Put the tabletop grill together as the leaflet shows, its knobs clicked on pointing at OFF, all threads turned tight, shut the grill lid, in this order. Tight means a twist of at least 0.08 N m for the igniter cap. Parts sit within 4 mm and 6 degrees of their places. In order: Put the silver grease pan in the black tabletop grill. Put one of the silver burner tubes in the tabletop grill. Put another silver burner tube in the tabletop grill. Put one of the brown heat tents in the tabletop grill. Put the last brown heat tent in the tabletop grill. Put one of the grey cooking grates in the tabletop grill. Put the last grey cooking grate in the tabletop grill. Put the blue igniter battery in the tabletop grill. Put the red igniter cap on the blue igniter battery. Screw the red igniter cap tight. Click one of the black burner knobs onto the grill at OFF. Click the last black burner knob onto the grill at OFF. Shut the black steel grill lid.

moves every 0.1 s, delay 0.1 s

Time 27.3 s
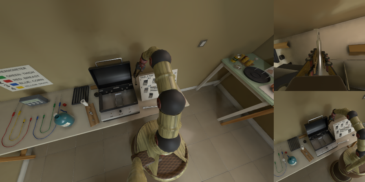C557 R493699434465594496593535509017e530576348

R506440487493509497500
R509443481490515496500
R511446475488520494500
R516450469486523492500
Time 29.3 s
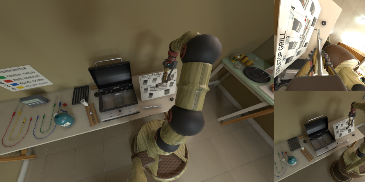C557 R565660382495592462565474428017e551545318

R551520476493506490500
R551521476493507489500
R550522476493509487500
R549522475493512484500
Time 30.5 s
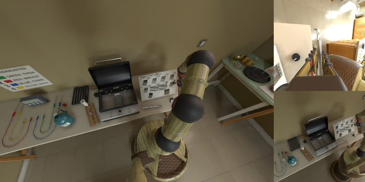C557 R610704361515579440518438424017e572571337

R500538499
R499529499
R499521498
R499510499
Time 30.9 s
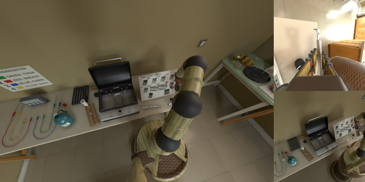C557 R610721361515579440518438423017e574583343

hold
hold
hold
hold
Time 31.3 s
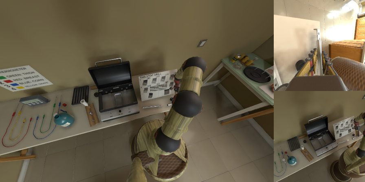C557 R610724361516579441518439423017e575584344

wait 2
R499499498
hold
R499498499
hold
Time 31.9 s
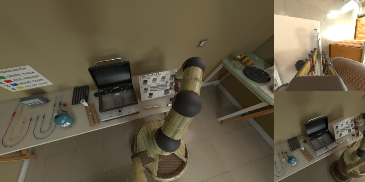C557 R610724361516579441518439423017e575585344

R499498499
R499499498
R499501498
R499503499
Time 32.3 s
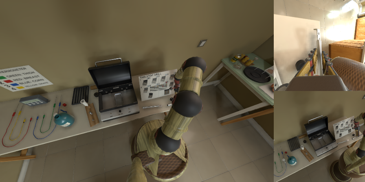C557 R610724361516579441518439423017e575585344

R499504499
R500503499
R500503499
R499504499
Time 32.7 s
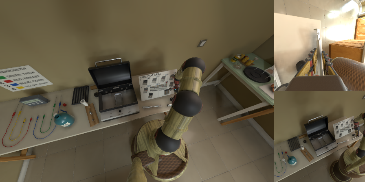C557 R610726361516579441518439423017e575586345

R499504499
R499504499
R499503499
R499502498
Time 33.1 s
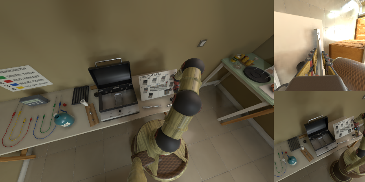C557 R610728361516579441518439423017e575588345

hold
hold
hold
R500499499500500500510
R500499499500500500508
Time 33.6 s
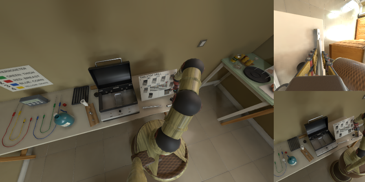C557 R609729361516579441518439423017e575589346

hold
hold
hold
hold
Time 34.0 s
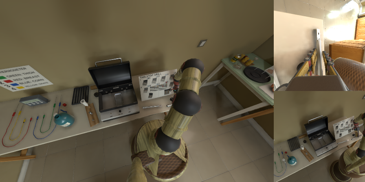C557 R610729361516579441518439423024e575589346

hold
hold
R498491504
R497483508502500500517
R500480508511498499500
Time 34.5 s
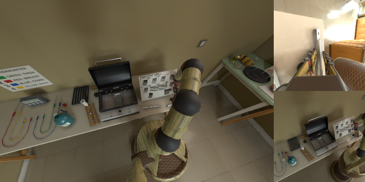C557 R609729362516579441518439423025e575588346

R504482502520497499500
R508484496525496499500
R509487494527496498500
R509490495526495498500
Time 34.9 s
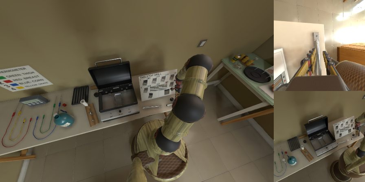C557 R611722364519590462521458411030e573573334

R508490497525496498500
R507491497522496498500
R505492497518497498500
R502495497511498499500
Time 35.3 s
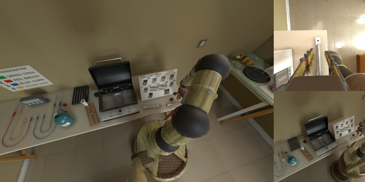C557 R615718363522597497526491404042e572561318

hold
hold
hold
R499513500499502500500
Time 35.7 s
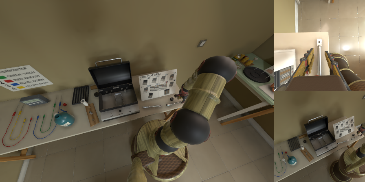C557 R615717363523597507528501404042e571560313

R499526499499503499500
R499530499499503499500
R499521500
R498511499
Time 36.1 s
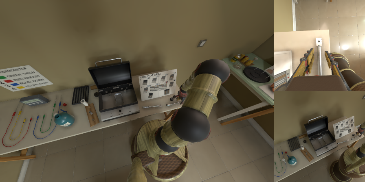C557 R615726363524597505524499403042e573567317

hold
hold
R500498499500500500460
R500499499500501500460
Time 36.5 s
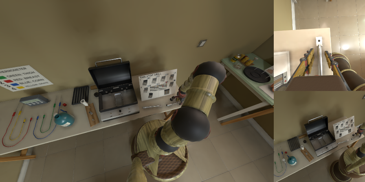C557 R615729363524597505524499403042e573570317

R500499500500501500460
R499498499
R499498499500499500461
hold
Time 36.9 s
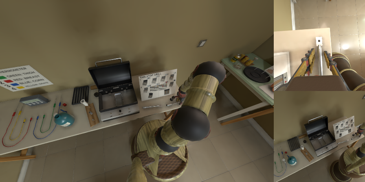C557 R615730363524597504523499403032e573570318

hold
hold
hold
hold
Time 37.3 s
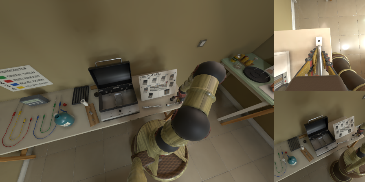C557 R615729363524597505524499403017e573570318

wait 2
R499481499
R499463499
R499446499
R498439497
